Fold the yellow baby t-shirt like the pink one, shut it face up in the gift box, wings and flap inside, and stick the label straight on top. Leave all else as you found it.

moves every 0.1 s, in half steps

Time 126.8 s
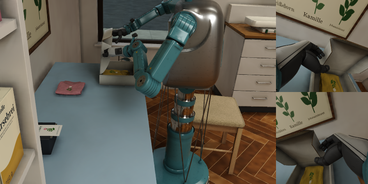C526 R459627692483547413402500519037t515520624i521572625m504573625e551574748 L463627629473547584595500531037t515479624i521427625m504427625e513629529

R512506500500480500500i501500500 L512506500500520500500i500501500
R512508500500482500500 L514508500500518500500
R512508500500484500500i501500500 L514508500500518500500i500499500
R512508500500484498500i500501500 L514508500500516500500
R512508500502484498500 L512508500500514500500
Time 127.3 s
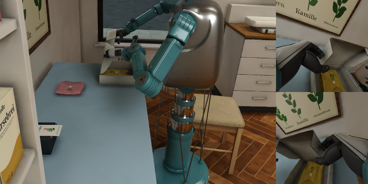C526 R462629693496547412400500504037t515520624i522573625m504573625e549573747 L466629629485547587599500517038t515479624i521426625m504427625e513625522

R514508500502486500500 L514508500500512498500
R514510498500488500500 L514510500500512498500
R516510498500490500500 L514510502500512500500e496488484
R516512498500492500500 L514510502500508500500e498492488
R516512498500492500500 L516510502500506500500
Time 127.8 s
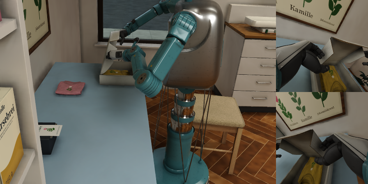C526 R466631694504547412400500496038t515520624i521574625m504573625e548574747 L470631628493547588600500508038t515479624i521426625m504427625e513622518

R514510498 L516510502
R514510498i500500501 L514510504
R512510500 L512508504i500500501
R510508500 L512508502
R510508498 L510508502
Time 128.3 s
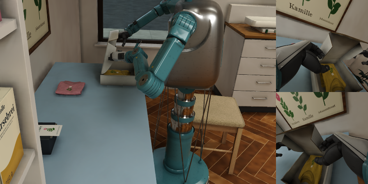C526 R469633694505547412400500494038t515520624i521574626m504573625e550575747 L473633629494547588600500507038t515479624i521425626m504427625e515623518

R508508498 L508506502
R504504500i500499499
L502502500i500501499
R500500502
hold
hold
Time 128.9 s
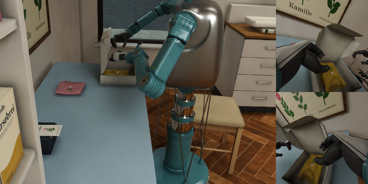C526 R470634694506547412400500493038t515520624i521573625m504573625e550575747 L475634629494547588600500507038t515479624i521427625m504427625e516624518

R498500500 L498500500
R496500500 L496500500 B498500500
R492500498 L492500498 B496500499
R488500498 L490500498 B495499498
R484500498 L486500498 B494499498
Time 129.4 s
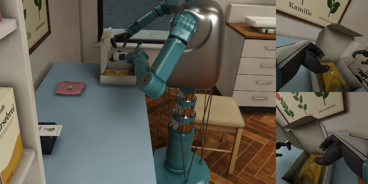C526 R470634694505547412400500494038t515520624i521573625m504573625e551575747 L475634629495547588600500506038t515479624i521427625m504427625e517624518

R480500498 L480500498500498500500 B492498498
R478500495500498500500 L478500495 B490498498
R474498495 L478498495 B489498497
R470500495 L474500495 B488498497
R468500495 L470500495500498500500 B487498497
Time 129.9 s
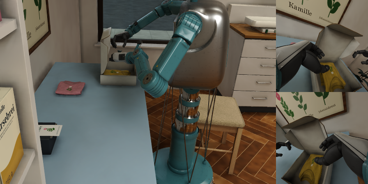C526 R470634694506547412400500494038t515520624i521573625m504573625e551576744 L474634629495547588600500506038t515479624i521427625m504427625e519622518

R466500495500498500500 L470500495 B486497496
R466500493 L470500495500498500500 B485497496
R464500493 L468500495500498500500e482488500 B484497496
R462500493 L466500495 B484497496
R460500495500498500500 L466500493500498500500 B484497496
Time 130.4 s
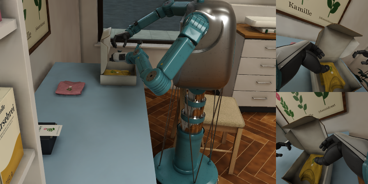C526 R470634694505547412400500494038t515520624i521573625m504573625e553578740 L475634629495547588600500506038t515479624i521427625m504427625e523620519

R462500495 L466500495 B484497496
R462500495 L466500495500498500500 B485497496
R464500493500500500500 L468498495500498500500 B485498496
R464500495500498500500 L468500495500498500500 B485498496
R466500495 L470500493 B486497496
